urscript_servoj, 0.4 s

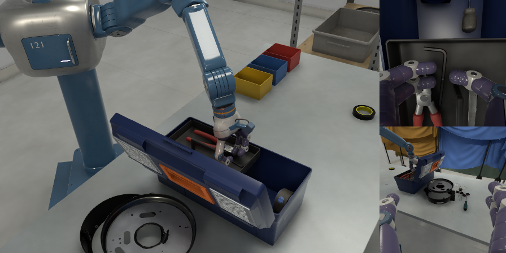R joints 171 66 106 24 -50 -19, 544 -254 370, 41 90 -14, 91 -40 8, 126, tips 0 -75 146, 12 74 147, -12 74 147. L joints 134 38 75 -40 -45 125, 604 527 127, 17 15 -98, 65 -76 0, 16, tips 0 17 130, 12 -16 131, -12 -16 131. Torso joints 648. Camera 1366 344 853, -79 7 -61, 12 99 -5
servoj([2.9816, 1.1525, 1.8520, 0.4119, -0.8680, -0.3385]) # right
rq_move(0) # right
set_thumb([0.000, -0.075, 0.146]) # right
set_index([0.012, 0.074, 0.147]) # right
set_middle([-0.012, 0.074, 0.147]) # right
servoj([2.3472, 0.6629, 1.3077, -0.6947, -0.7886, 2.1898]) # left
rq_move(222) # left
set_thumb([0.000, 0.017, 0.130]) # left
set_index([0.012, -0.016, 0.131]) # left
set_middle([-0.012, -0.016, 0.131]) # left
set_torso([0.648])

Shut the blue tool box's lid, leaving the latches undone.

servoj([2.9802, 1.1517, 1.8518, 0.4131, -0.8674, -0.3393]) # right
servoj([2.4598, 0.6312, 1.2983, -0.7153, -0.8922, 2.2094]) # left
rq_move(92) # left
set_thumb([0.000, 0.051, 0.146]) # left
set_index([0.012, -0.048, 0.146]) # left
set_middle([-0.012, -0.048, 0.146]) # left
